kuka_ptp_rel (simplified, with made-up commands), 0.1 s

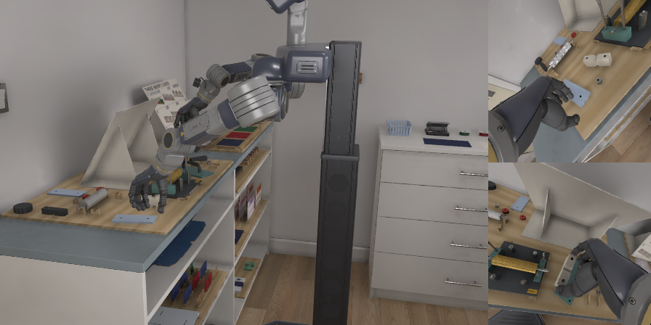R joints 59 97 -88 124 67 -70 90, 430 -148 175, -4 27 -96, 97 -22 -11, 48, tips 15 4 124, 15 89 125, 6 45 63, -10 43 56, -22 42 51. L joints 90 97 -117 120 68 -27 21, 387 300 65, 0 0 -100, -94 34 0, 37, tips 15 -21 124, 22 -73 125, 4 -73 125, -13 -73 121, -28 -75 110. Torso joints 590. Base. Camera -134 1541 569, 20 -94 -27, -98 -21 1

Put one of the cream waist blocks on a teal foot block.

R: PTP_REL {A1 -3.10, A2 -0.13, A3 -0.81, A4 -1.89, A5 0.31, A6 1.12, A7 -1.90}
R: GRIP(33.1)
L: PTP_REL {A1 0.03, A2 -0.03, A3 -0.01, A4 0.02, A5 -0.05, A6 0.00, A7 0.01}
